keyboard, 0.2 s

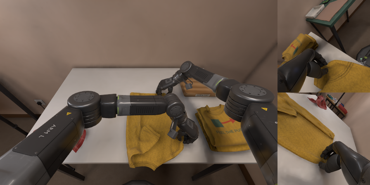R 155 553 500, -1 100 0, -100 -1 3, 15, tips 16 31 125, 21 60 126, 4 61 125, -12 59 122, -28 63 109. L 205 552 225, -8 100 -1, -95 -7 30, 7, tips 15 -36 125, 21 -57 126, 4 -58 125, -13 -57 122, -28 -59 109. Base. Head 0 42. Camera 1349, 0 72 69, 100 0 0

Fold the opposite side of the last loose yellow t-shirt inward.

R> a2 w1 x9 thumb 0 3 0 index 0 -4 0 middle 0 -3 0 ring 0 -2 0 little 0 -3 0 L> a1 x6 thumb 0 -4 0 index 0 3 0 middle 0 3 0 ring 0 3 0 little -1 2 0
